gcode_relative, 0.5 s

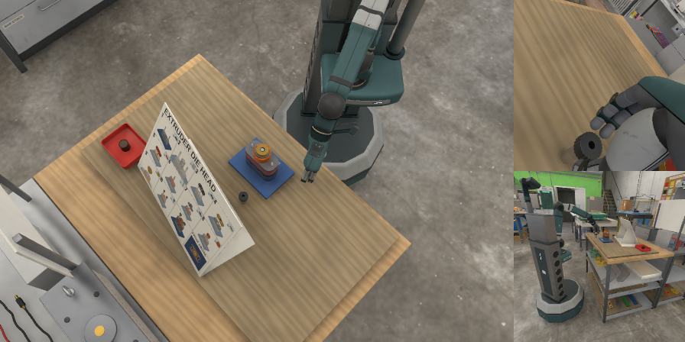R 528 -180 878, 0 0 -100, 92 -39 0, 38, tips 15 21 124, 21 74 125, 5 73 125. Base. Camera 1072 -354 2137, -39 0 -92, -3 100 1

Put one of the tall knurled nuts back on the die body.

G91 G1 X0.4 Y-0.1 Z-3.3 A0.0 B0.0 C0.0 S24.0
M100 (thumb) 0.2 4.0 0.1
M100 (index) 0.0 -6.2 0.0
M100 (middle) -0.5 -7.6 0.0
